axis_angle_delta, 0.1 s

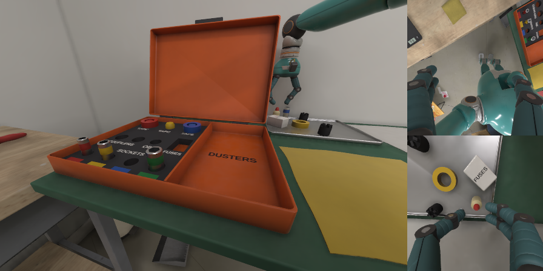R 373 -663 989, -1 -1 -100, 81 59 -1, 35, tips 0 -26 145, 12 25 146, -12 26 146. L 290 234 1353, 0 0 -100, 0 -100 0, 126, tips 0 75 145, 12 -74 147, -12 -74 147. Base. Head -43 23. Camera 176 -63 1071, 67 -63 -39, -68 -73 0

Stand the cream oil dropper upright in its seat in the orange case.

right position: 0.1 -0.1 -1.1; rotation: -0.82 -0.37 0.43 0.2; gripper: 3.7; thumb: 0.0 -0.2 0.0; index: 0.0 0.1 0.1; middle: 0.0 0.0 0.0
left position: 0.0 0.0 0.0
base: 0.0 0.0 0.0
